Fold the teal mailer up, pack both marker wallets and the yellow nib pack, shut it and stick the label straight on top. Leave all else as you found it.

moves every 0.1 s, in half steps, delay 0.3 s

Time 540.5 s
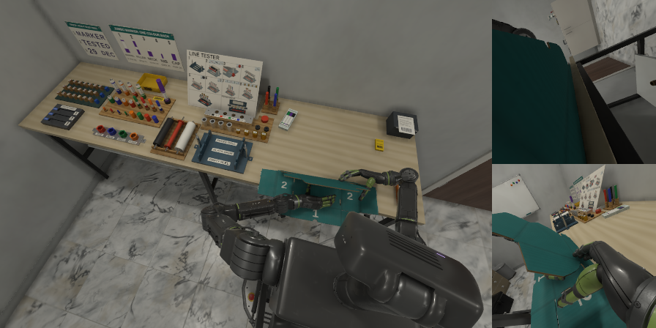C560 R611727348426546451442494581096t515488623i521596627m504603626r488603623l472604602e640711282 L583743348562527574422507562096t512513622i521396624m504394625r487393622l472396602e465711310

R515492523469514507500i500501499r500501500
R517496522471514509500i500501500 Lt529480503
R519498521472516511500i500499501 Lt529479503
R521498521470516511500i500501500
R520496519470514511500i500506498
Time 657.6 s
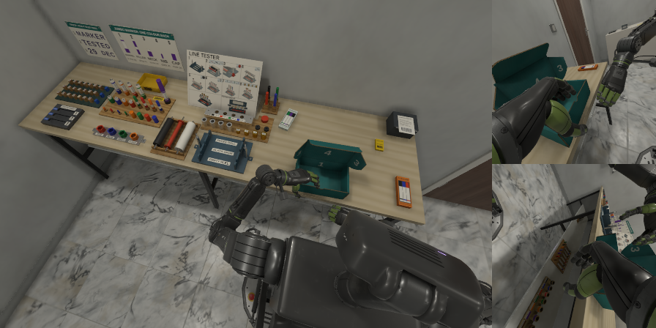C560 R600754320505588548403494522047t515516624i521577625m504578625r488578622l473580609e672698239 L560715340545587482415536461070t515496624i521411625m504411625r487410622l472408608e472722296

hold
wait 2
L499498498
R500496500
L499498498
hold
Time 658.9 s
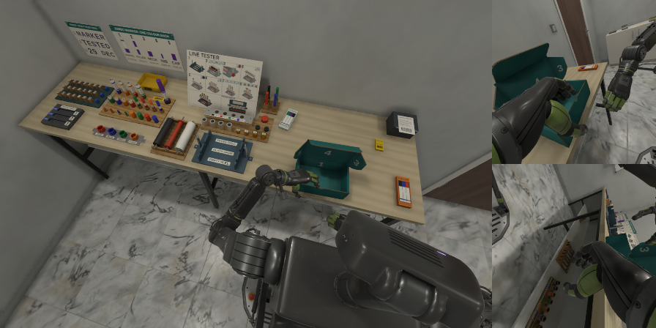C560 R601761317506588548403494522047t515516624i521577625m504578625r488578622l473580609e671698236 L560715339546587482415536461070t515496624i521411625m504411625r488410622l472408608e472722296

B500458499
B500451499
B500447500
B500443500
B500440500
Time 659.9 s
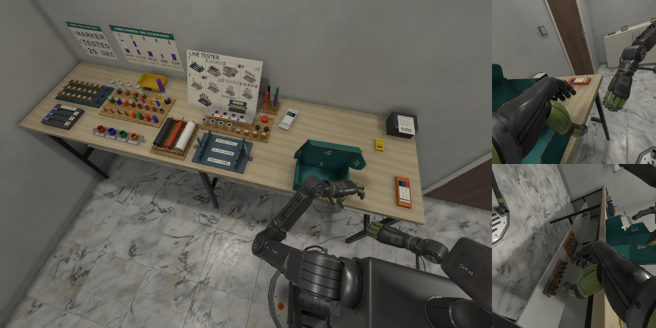C560 R647761304506588548403494522047t515516624i521577625m504578625r488578622l473580609e717698223 L606715327546587482415536461070t515496624i521411625m504411625r487410622l472408608e518722283

B500448500
B500453500
B500461500
B500468499
B500476499
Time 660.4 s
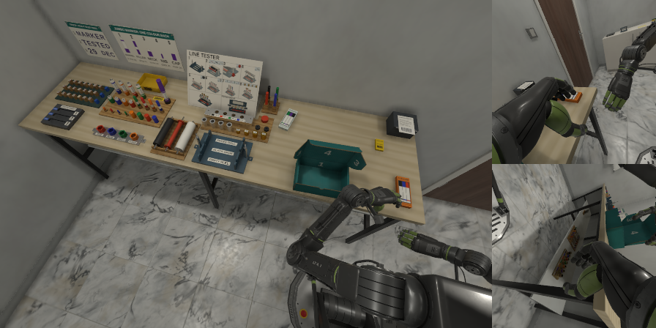C560 R679761295505588548403494522047t515516624i521577625m504578625r488578622l473580609e748698214 L638715318545587482415536462070t515496624i521411625m504411625r488410622l472408608e549722275

B500484500
B500492500
hold
hold
hold
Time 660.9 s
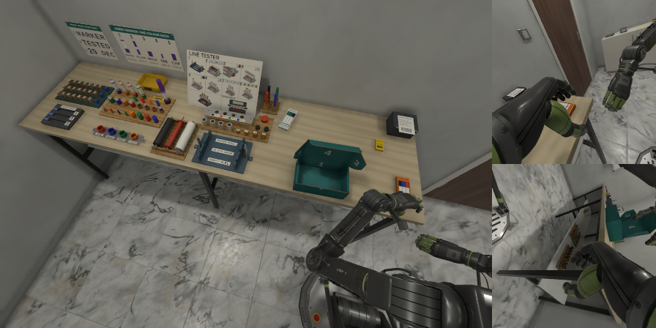C560 R694761290506587548403494523047t515516624i521577625m504578625r488578622l473580609e764698210 L654715313545587482415536462070t515496624i521411625m504411625r488410622l472408608e565722270

hold
hold
hold
hold
hold
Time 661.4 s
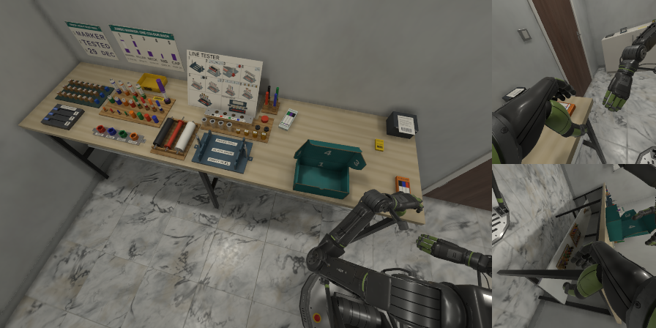C560 R694761290506588548403494523047t515516624i521577625m504578625r488578622l473580609e764698209 L654715313546587482415536462070t515496624i521411625m504411625r488410622l472408608e565722270

L520510525504514507500
L543522552509528516500
L551526564512532517500
L551526564512532517500
L550524560512532517500
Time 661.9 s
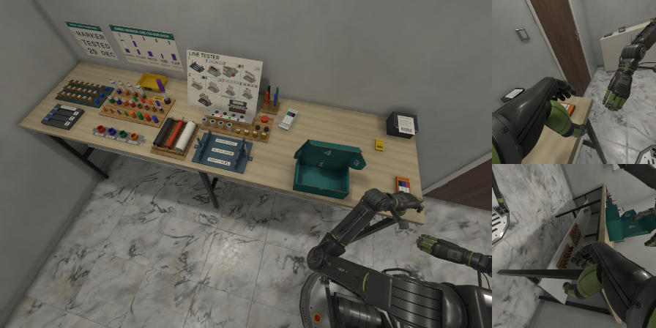C560 R695761290506587548403494523047t515516624i521577625m504578625r488578622l473580609e764698209 L656716315543588481413535466070t515496624i521411625m504411625r488410622l472408608e567721274

L549524558512532517500
L549526558514532517500
L550526560514532517500
L550526560512532517500
L546524555511530515500
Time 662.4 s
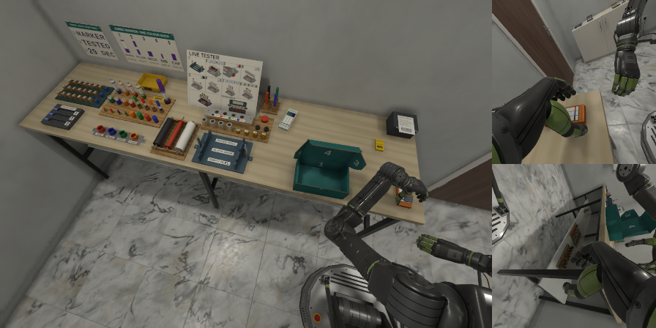C560 R695761290506588548403494523047t515516624i521577625m504578625r488578622l473580609e764698209 L669724333520596480402520498070t515496624i521411625m504411625r488410622l472408608e585711297

L525514532507518510500
hold
hold
L496498499
hold
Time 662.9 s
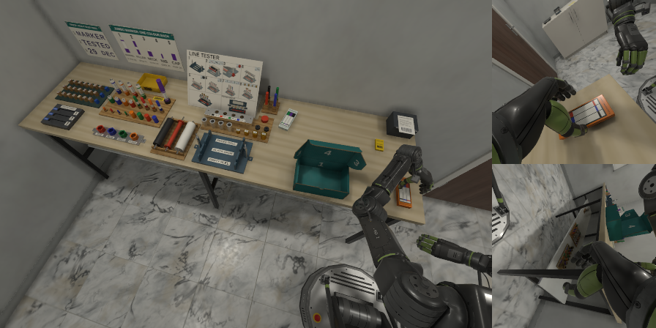C560 R695761290506588548403494523047t515516624i521577625m504578625r488578622l473580609e764698209 L681730347501599486404505527070t515496624i521411625m504411625r488410622l472408608e607695310

hold
L498524499
L494548500502500499500
L494550500
L498536499
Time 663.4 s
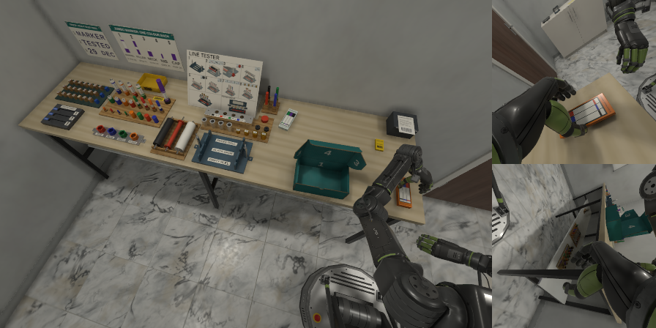C560 R695761290506588548403494523047t515516624i521577625m504578625r488578622l473580609e764698209 L681731347501599486404505526070t515496624i521411625m504411625r488410622l472408608e607695310

L499518498
L498504499
hold
Lt500493500i500506500m500506500r500506500l500506501
Lt500487500i500512500m500512500r500512500l500514501
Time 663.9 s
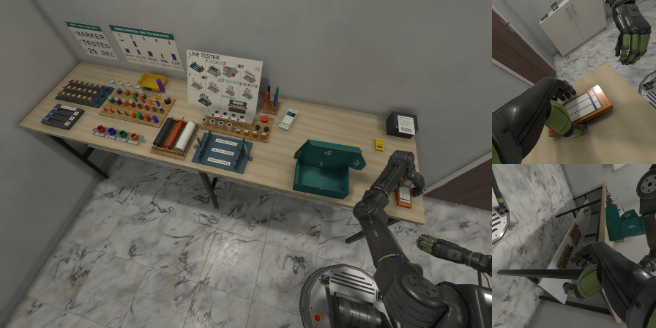C560 R695761290506588548403494523047t515516624i521577625m504578625r488578622l473580609e764698209 L680741347501599487404504526070t515496624i521411625m504411625r487410622l472408608e608697308

Lt500488500i500512500m500512500r500512500l500513500
Lt500494500i500502500r500507500l500505500
Li499500500m500498500r500501500
Lt500490499i499502500m500498500r500501500
Lt500487499i500506500m500499500
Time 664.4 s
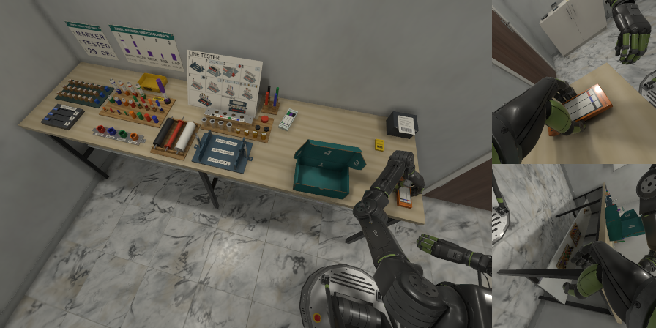C560 R695761290506588548403494523047t515516624i521577625m504578625r488578622l473580609e764698209 L680741348501599487404504526052t515488624i521421625m504421625r487421622l473422609e608697308

Lm500502500
Lt500487498i500509499m500505499l500503500
Li500510499l500504500
hold
Li500509499
Lt500486499r500502499
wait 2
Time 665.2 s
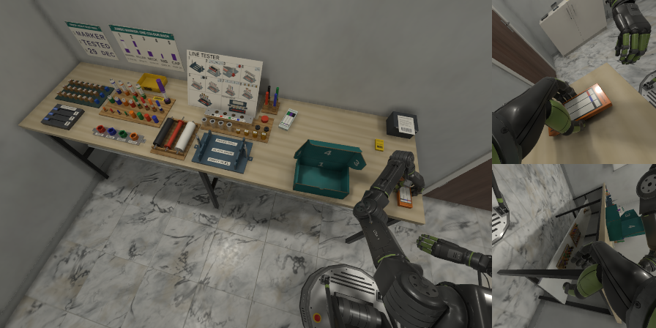C560 R695761290506588548403494523047t515516624i521577625m504578625r488578622l473580609e764698209 L680741348501599487404504526051t515486624i521421626m504420625r487420622l473424610e608697308

hold
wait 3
L491474497500498500500
L479454494500492500500
L454456485500480500500t499486498i500508499l500499500
L430468477500468500500
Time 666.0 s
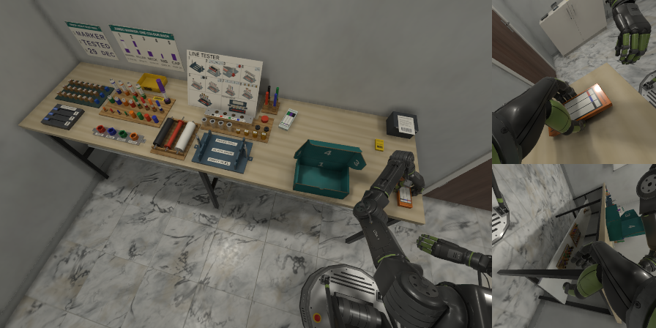C560 R695761290506588548403494523047t515516624i521577625m504578625r488578622l473580609e764698209 L680741348501599487404504526051t515486625i521421626m504420625r487421621l473424610e608697308

L420470477499464498500
L420468478499462498500
L421466480498462501500
L425464481498464501500
L426466483500464500500
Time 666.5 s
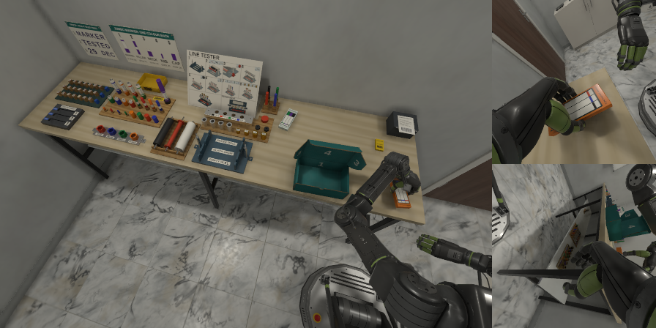C560 R695761290506588548403494523047t515516624i521577625m504578625r488578622l473580609e764698209 L667731344504599488400505505051t514486625i521421625m504420625r487420621l473423609e589705303

L424468484500462500500
L419472489498462501500
L415476495498464499500e435500459
L413478497500464500500e438498456
L413480502500462500500
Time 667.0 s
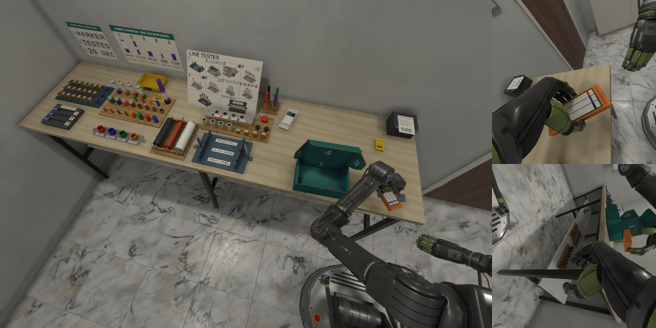C560 R695761290506588548403494523047t515516624i521577625m504578625r488578622l473580609e764698209 L645723339509599491405505469051t514486625i521421625m504420625r487420621l473423609e567708294

L414482507500462500500
L414486514498462501500
L419490523498464501500
L423492530501464502500
L424496538501462502500
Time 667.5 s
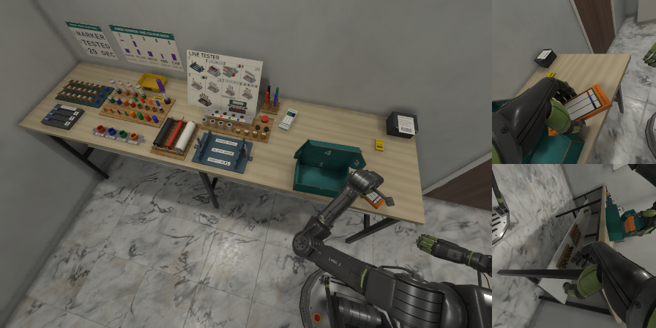C560 R695761290506588548403494523047t515516624i521577625m504578625r488578622l473580609e764698209 L622717339513599494423506437051t514486624i521421625m504420625r487420621l473423609e550707281

L427498543500462500500e487498485
L432502550500464500500
L436506557501464502500
L438508565501462502500
L444510563500464500500
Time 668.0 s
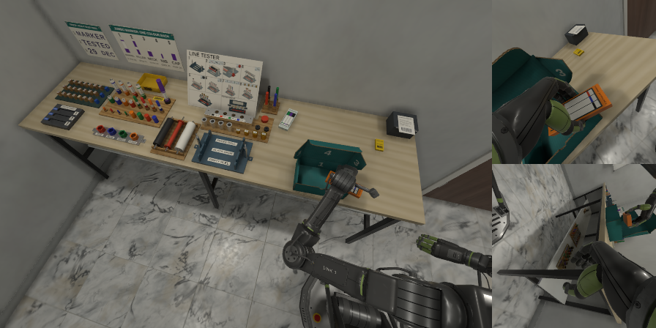C560 R695761290506588548403494523047t515516624i521577625m504578625r488578622l473580609e764698209 L600716349514599498450506414051t514486624i521421625m504420625r487420621l473423609e541704274

L468506539500478500500
L491500511
hold
Lt501486498m500503500l499499500
hold
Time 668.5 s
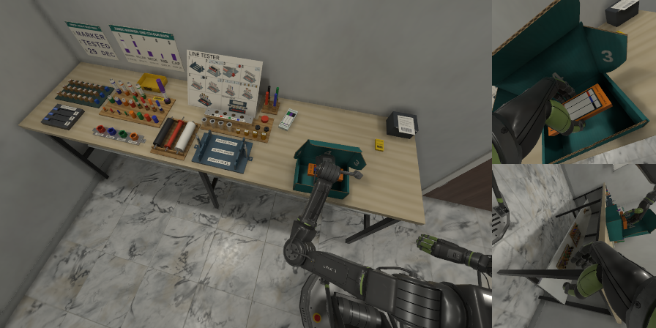C560 R695761290506588548403494523047t515516624i521577625m504578625r488578622l473580609e764698209 L585718364515599502479505402051t514486624i521421625m504420625r487420621l473423609e542703277

hold
L504498499
hold
hold
hold
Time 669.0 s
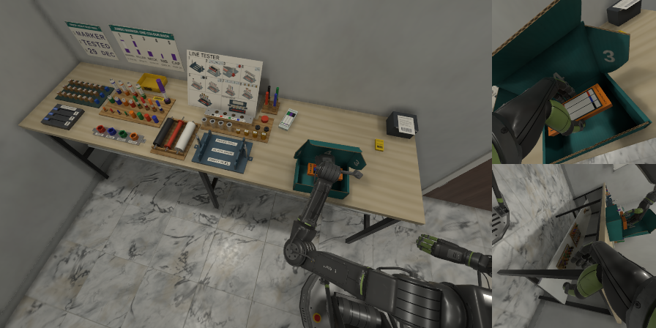C560 R695761290506588548403494523047t515516624i521577625m504578625r488578622l473580609e764698209 L585718364514599503479506402051t515486624i521421625m504420625r487420621l472422609e542703277

L500522500
L499548502
L499560502
L498560501
L499558498
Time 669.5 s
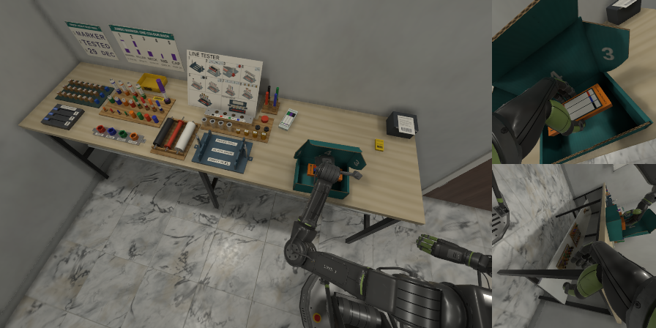C560 R695761290506588548403494523047t515516624i521577625m504578625r488578622l473580609e764698209 L585722364514599502478505402051t515486624i521421625m504420625r487420621l472422609e543704277

L501554498
L501540498
L501526498t501489499i500506499m500502500r501501500
L499510498t500496500i500502500m500501500r500501500
Lt500501500i500499500m500499500r500499500l500499500
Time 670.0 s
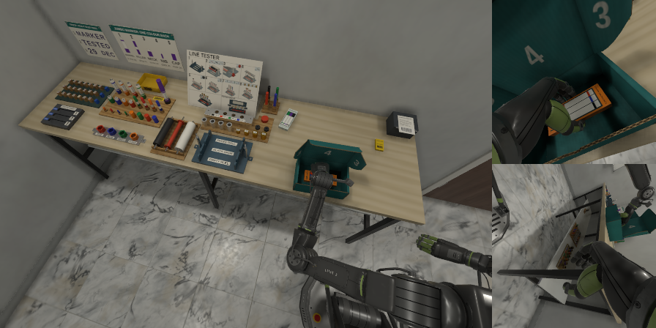C560 R695761290506588548403494523047t515516624i521577625m504578625r488578622l473580609e764698209 L585738365514599502478505402051t515486624i521421625m504420625r487420621l472422609e545709272

Lt500503500i500497500m500497500r500497500l500496500
Lt500505500i500495500m500495500r500495500l500494500
Lt500507500i500493500m500493500r500493500l501492500
L500498500t500505500i500495500m500495500
Lt500502500
Ll500498499
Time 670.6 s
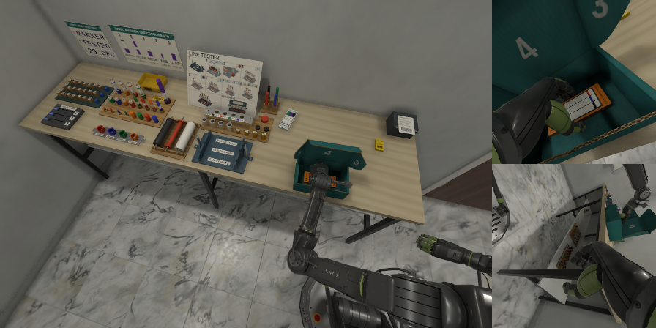C560 R695761290506588548403494523047t515516624i521577625m504578625r488578622l473580609e764698209 L585741365514599502479505402057t515490624i521417625m504417625r488417621l472418610e546710271

hold
hold
Ll500500501
Ll500501501
Ll500500501
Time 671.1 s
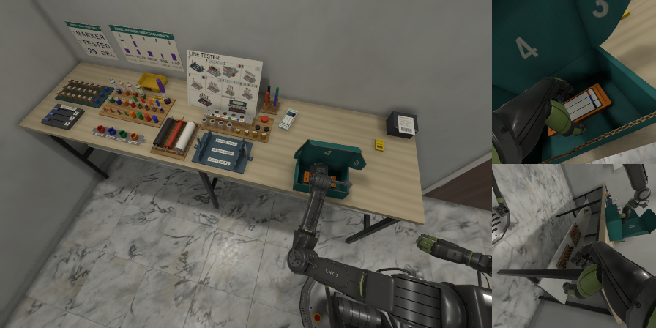C560 R695761290506588548403494523047t515516624i521577625m504578625r488578622l473580609e764698209 L585741365514599502479505402066t515494625i521412625m504412625r487412621l473411609e546710271

Ll500499500
hold
hold
Re494506494
Re483520480
Re472532471
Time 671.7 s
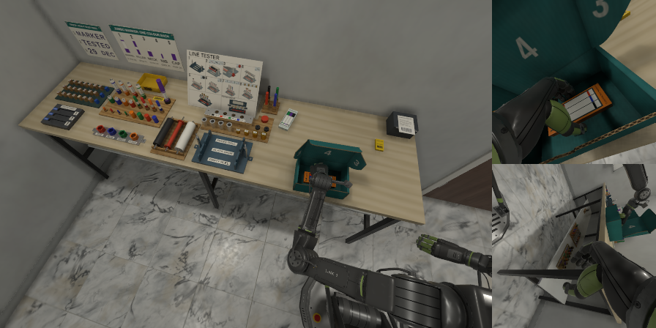C560 R695761290506588548403494523047t515516624i521577625m504578625r488578622l473580609e764698209 L585741365514599503479506402066t515494625i521412625m504412625r487412621l473410609e546710271

Re467536466
Re460538466
Re456540467
R502500499e450540467
Re444542469
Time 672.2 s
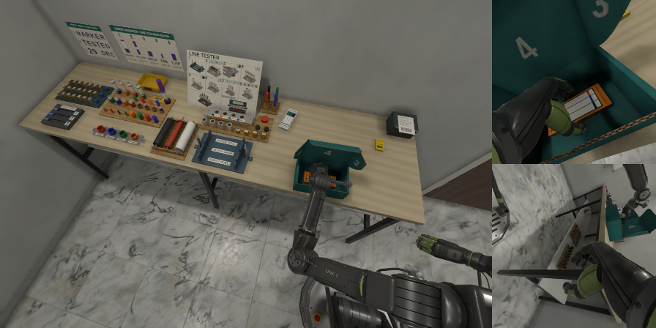C560 R694761290506588548403494523047t515516624i521577625m504578625r488578622l473580609e759704204 L585741365514599502479505402066t515494625i521412625m504412625r487412621l473410609e546710271

Re439542471
R501498498e431542473
Re442532480
R502500499
hold
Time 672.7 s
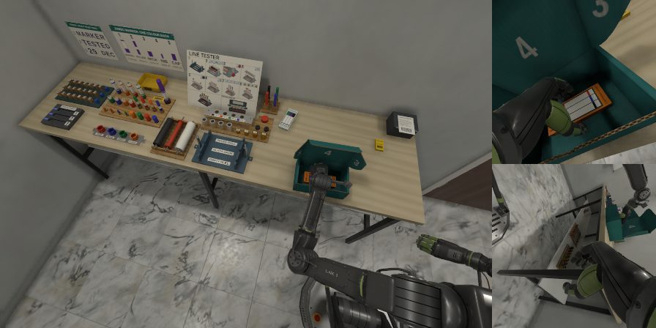C560 R694761290505588548403493523047t515516624i521577625m504578625r488578622l473580609e745715195 L585741365514599502479505402066t515494625i521412625m504412625r487412621l473410609e546710271

R502500499499500498500
hold
R499496498t500497500i500503500m500503500r500503500l500503500
R514476483t500488500i500512500m500512500r500512500l500511499 L501476498
R536448462501500502500 L501446498
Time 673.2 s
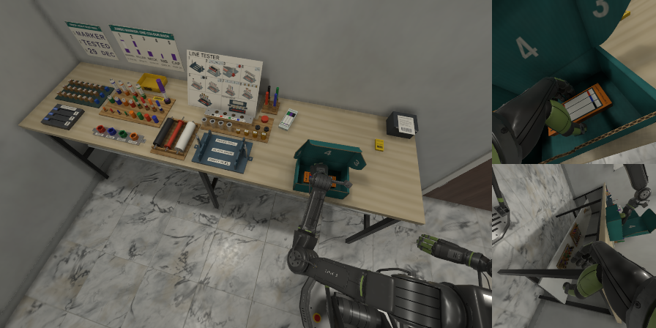C560 R695761290506588548403494523047t515516624i521577625m504578625r488578622l473580609e738719193 L585741365514599503479506402066t515494625i521412625m504412625r487412621l473410609e546710271

R551432449e551442449 L498426492
R554430446t500497500e551434447 L494424479
R554428446 L484426461
R553430446 L475436441e467484466
R553430448e533414444 L473450425
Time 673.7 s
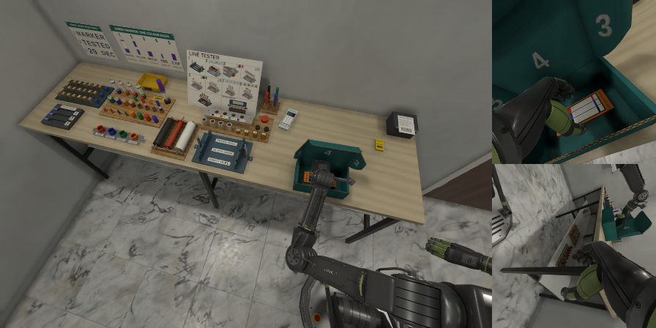C560 R701752283505588548403493523069t515505624i521588625m504589625r488589622l473591609e745712186 L585731364514599503479506402066t515494625i521412625m504412625r487412621l473410609e544707273

R553430448e509428441 L472462416
R553430448e485450438 L473468412
R555430448e463476440 L473472412
R557432447e444514452 L481484439
R559432446e441534470 L492494475
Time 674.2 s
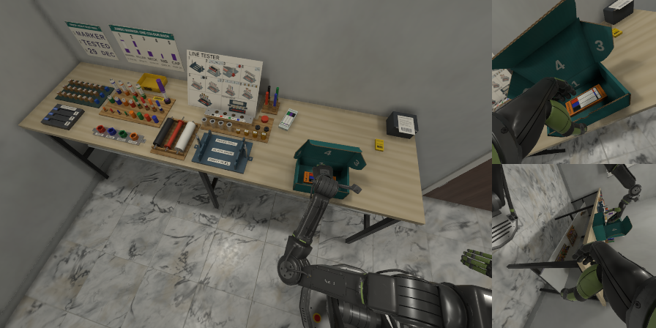C560 R717732269505588548403493523070t515504624i521589625m504589625r488590622l473591608e755690170 L578715348514599503479506402066t515494625i521412625m504412625r487412621l473410609e535703262

R558432449e455530482
R558432451e472524496 L501502504
R559432448e487512500
R559432446
R557432447
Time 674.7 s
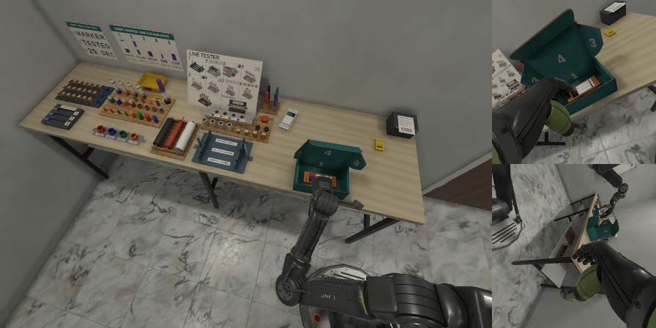C560 R732713254505587549403493523070t515504624i521589625m504589625r488590622l473591608e742692159 L574711334514599503479506402066t515494625i521412625m504412625r487412621l473410609e533704251

R558430449
R539450465
R519480486
hold
hold
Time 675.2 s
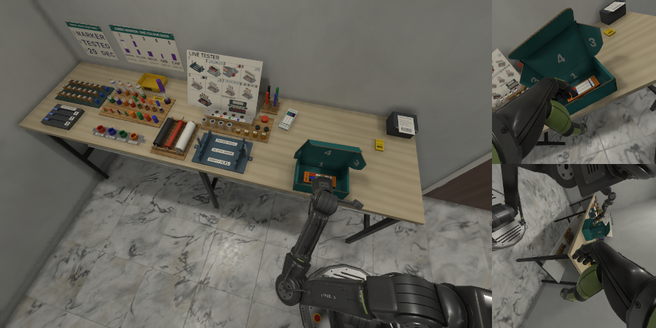C560 R747694239505587549403493523070t515504624i521589625m504589625r488590622l473591608e742691158 L574712334514599503479506402066t515494625i521412625m504412625r487412621l473410609e533704251

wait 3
R503500503 L501500504
hold
R501500504
hold
R501500502
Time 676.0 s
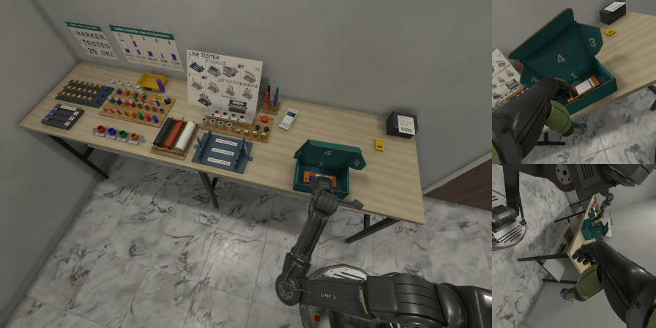C560 R749691237505587548403492524070t515504624i521589625m504589625r488590622l473591608e743690159 L575712334514599503479506402066t515494625i521412625m504412625r487412621l473410609e533704251

B500501500
B501505502
B502512506
L497502505 B503520509
B503528512
B504536515
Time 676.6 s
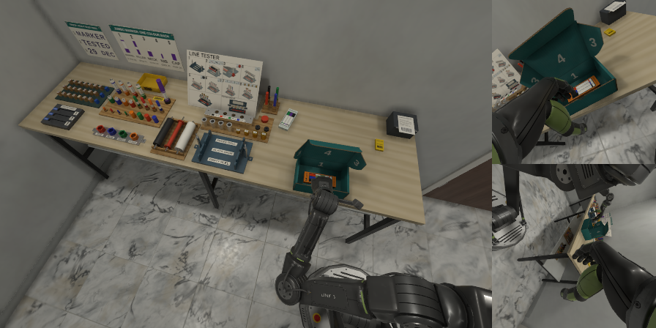C560 R749692237505587549403492523070t515504624i521589625m504589625r488590622l473591608e743690159 L574711335514599503479506402066t515494625i521412625m504412625r487412621l473410609e533704252

B505542518
B506547521
B506552523
B507556524
B507560526
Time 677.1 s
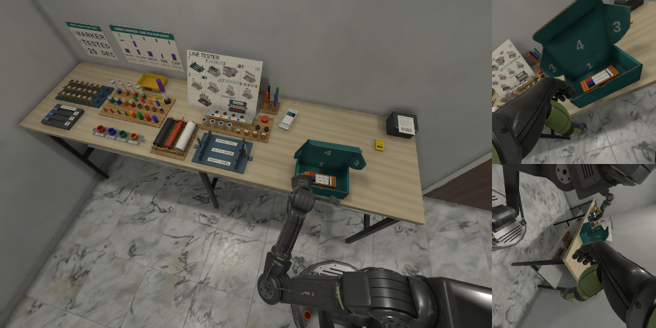C560 R732692249502587549402492518070t515504624i521589625m504589625r488590622l473591608e730690171 L553712338514599504484506401066t515494625i521412625m504412625r487412621l473410609e516704252

B507563528
B507565528
B508566529
B507565529
B507565529
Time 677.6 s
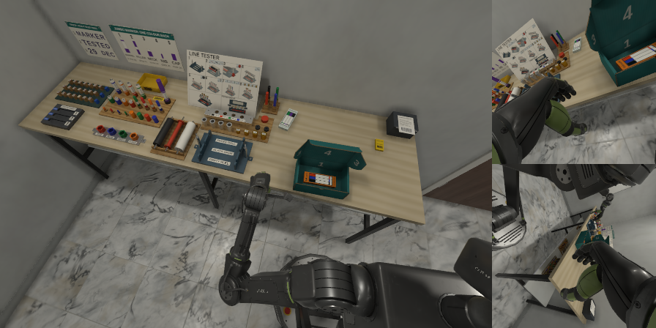C560 R700692269498587549401492509070t515504624i521589625m504589625r488590622l473591608e705690191 L512712340513599505493506400066t515494625i521412625m504412625r487412621l473410609e483704251

B507563527
B507560526
B507557525
B506553523
B506548521
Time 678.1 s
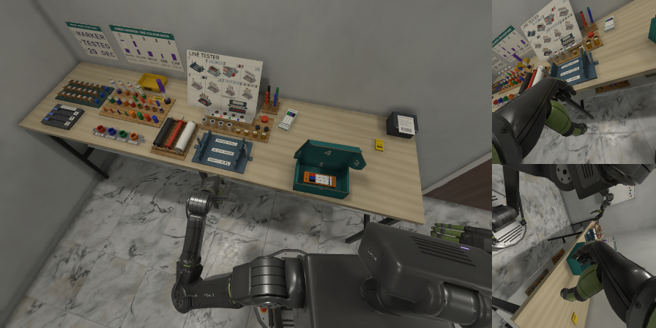C560 R659692288492587548400493498070t515504624i521589625m504589625r488590622l473591608e674690211 L465712338513599506504506400066t515494625i521412625m504412625r487412621l473410609e447704247

B505541518
B504535516
B504528512
B503522509
B502514506
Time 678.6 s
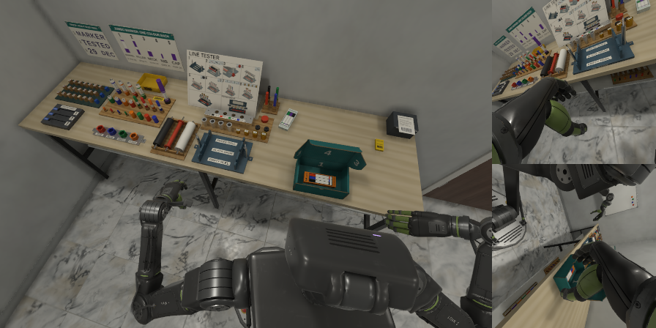C560 R626691300489587547401493489070t515504624i521589625m504589625r488590622l473591608e648690224 L429712332513599507513506401066t515494625i521412625m504412625r487412621l473410609e419704240

B501506503
B503503502
B507507504
B514513509
R492496507499500498500 B520518513
